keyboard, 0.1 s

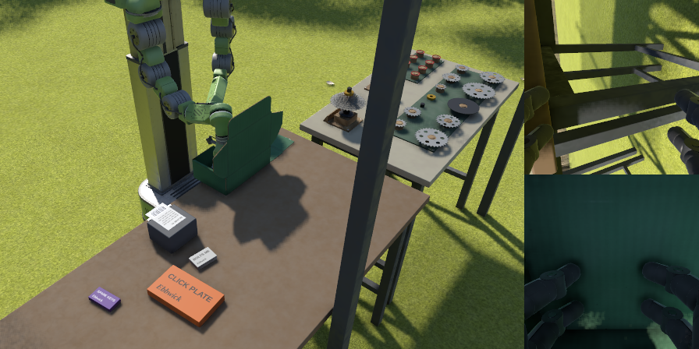R -114 1202 1486, 8 100 -6, 61 0 79, 52, tips 18 -34 147, 18 34 146, -18 34 146, -18 -34 146. L -24 1298 1787, 74 42 -52, -34 91 25, 106, tips 19 61 147, 18 -61 147, -18 -61 146, -18 61 147. Base. Camera 2002, 1 63 78, 100 -1 0

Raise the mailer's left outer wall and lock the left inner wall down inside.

R> z21 L> d2 r12 w1 e1
